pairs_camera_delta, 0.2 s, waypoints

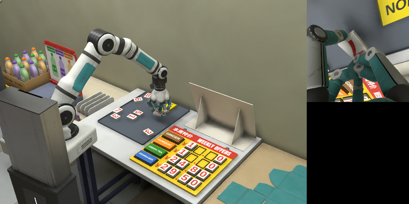R 40 57 2045, 4 85 52, 88 22 -42, 41, tips 0 -44 146, -14 4 117, 12 17 147, -12 17 147, 20 7 91. Base. Camera 1173, -4 -85 -52

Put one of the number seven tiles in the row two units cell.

position x=+26 y=+29 z=-48 rotation rx=-0.5 ry=-10.5 rz=-6.4 grip=-15 thumb thumb_x=+0 thumb_y=+10 thumb_z=-3 index index_x=-3 index_y=+2 index_z=-4 middle middle_x=-2 middle_y=-5 middle_z=-2 ring ring_x=+2 ring_y=-7 ring_z=-3 little little_x=+0 little_y=-1 little_z=+2 | base forward=+0 left=+0 turn_left=+0.0
